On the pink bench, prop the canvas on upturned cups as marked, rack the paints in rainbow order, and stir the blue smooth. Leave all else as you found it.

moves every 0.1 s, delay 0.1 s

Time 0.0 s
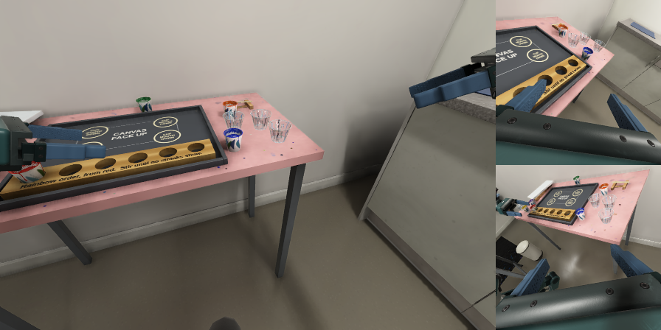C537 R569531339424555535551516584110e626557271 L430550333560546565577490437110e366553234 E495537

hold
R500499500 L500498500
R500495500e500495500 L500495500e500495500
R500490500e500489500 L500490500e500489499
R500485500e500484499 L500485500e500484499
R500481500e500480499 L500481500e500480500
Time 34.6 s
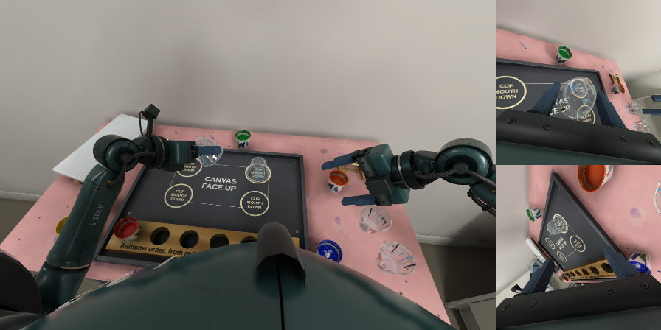C550 R553605321446578532562562452086e627568242 L469603351555559559583467456063e412606258 E506550

R535521492509489472497 L453529520497492526500
R535520492509489472500 L462523516498494521500
R534519492509489472497 L476514510499496513500
R532518492509490474500 L489506504499498506500
R531516493508491475500 L496502501500499502500
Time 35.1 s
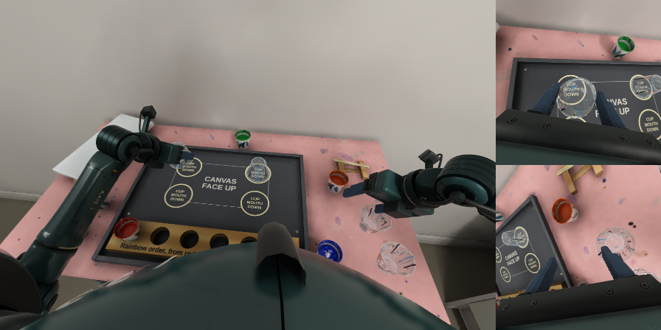C550 R570615317481590538592530475080e630563239 L450615359523576561594498466063e407602262 E506550

R525513495506492480500
R516508497504495487500
R509504499503497493500
R503502499501499497500
hold
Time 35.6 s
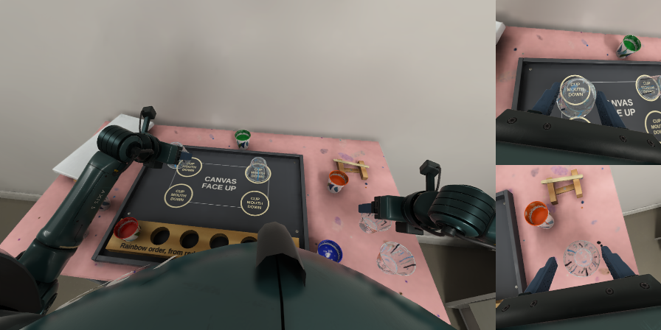C550 R582621314504588547599501489080e631561235 L449616359521576561595500467063e407602262 E506550

hold
hold
R500505503 L502504504
R501512505 L504510508
R502521507 L505517513
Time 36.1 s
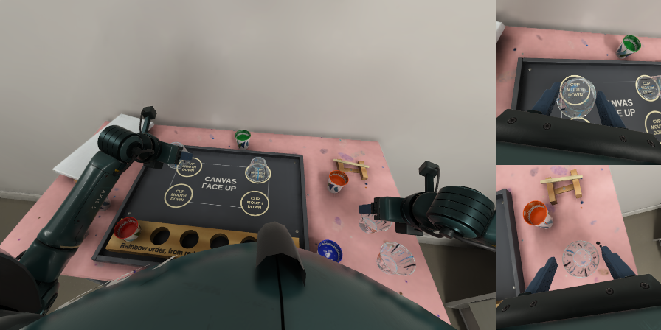C550 R582623315505588547599501489080e631563236 L449617361521576561594500467063e408602264 E506550

R501526509500500499497 L506522515500500501500
R500524506 L505524512
R500518502 L503523507
R501510500500500500497 L501519503e507505498
R500504500 L501514501
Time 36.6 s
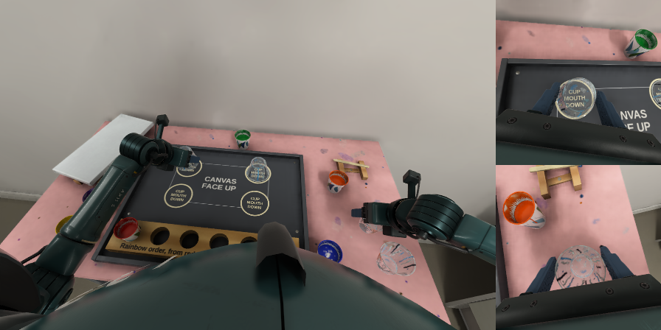C550 R582634318505588547599500489074e628570237 L452629367521577561594501467063e413604265 E506550

R500501500500500500497 L500508500
L500503500500500500515
R500499500500500500497
hold
hold
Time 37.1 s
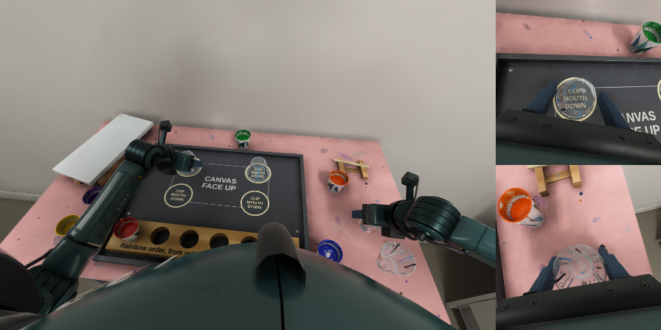C550 R582634318505588547599500489069e628570237 L452632367521576561594500467078e413604264 E506550

R500500500
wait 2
R500492500 L499492499
R500483500500500501500 L499482497
R496475501499501503500 L501471496500501499500
R491471501498502506500 L505464493500502496500
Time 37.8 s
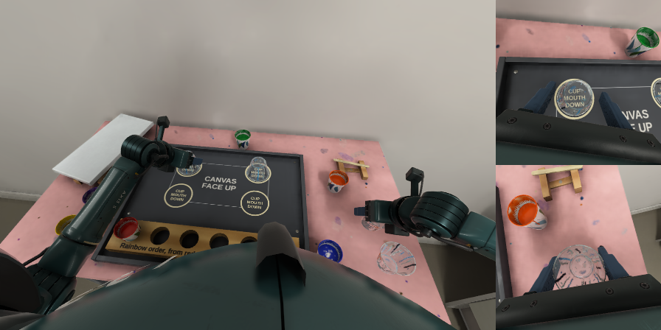C550 R582627318504589546599502488069e629567237 L452624366522576561594500467078e412603265 E506550

R483473502496504512500 L517460488501503489500
R475477504493506518500 L529460483502505482497
R469479505492508523500 L537464480502507477500e509507490
R465480506491509526500 L541466479502508475500
R463480506491509527500 L543465478503508473500
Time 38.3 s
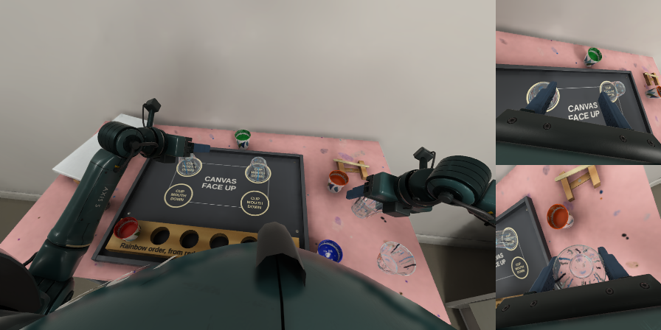C550 R570615320480591537592530476069e629567241 L465606357548564560587474458075e412604263 E506550

R463480506491509527500 L544464476503508472500
R465480506491509526500e494508509 L543463476502508472500
R467480506491508525500 L541463477503508473500
R468480506492508524500 L541463477503508473500
R467480506492508524500 L541463476503509472500e532511486
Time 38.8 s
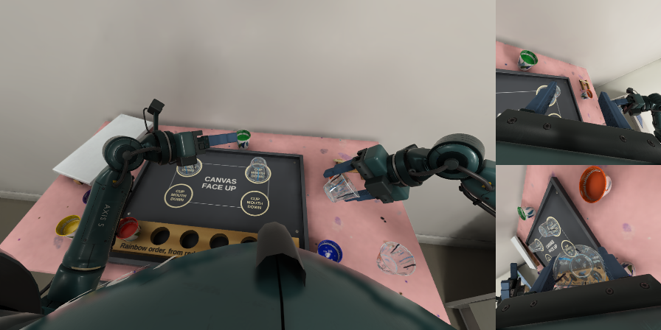C550 R550604323443577528563563455069e625572246 L489586344581527552556439444075e422610256 E506550

R466479506491509526500 L538464477503508474500e533509486
R466477507491509527500 L533468479502507477500e530506487
R466476508491509527500 L523476484502505483500
R466476508491509526500 L514486491501503489500
R467477508491509525500 L507493496
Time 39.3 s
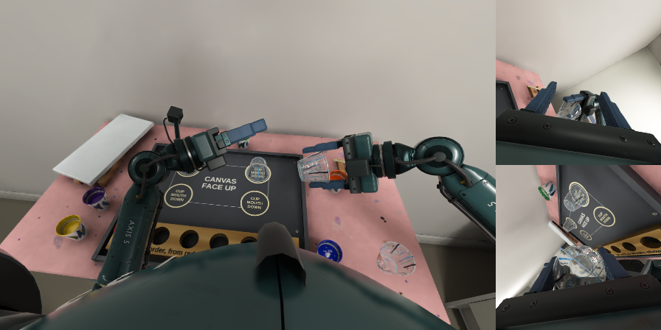C550 R531592327416546529518574435069e618582249 L506569334590489542520426436075e438614249 E506550

R470478508492509524500
R473479507493508523500
R475481507493507521500
R482486505495505516500
R489491503497503510500
